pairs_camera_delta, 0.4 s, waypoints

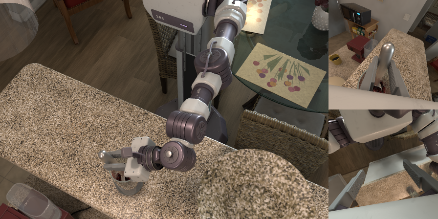R -85 -444 1089, 24 53 81, 83 31 -45, 104. L -160 144 994, -86 12 50, 18 -84 51, 26. Camera 1058, -5 -52 -85

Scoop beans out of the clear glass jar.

R: position x=+0 y=+0 z=+0 | L: position x=+0 y=+0 z=+0 rotation rx=+0.0 ry=+0.1 rz=+0.0 grip=-26
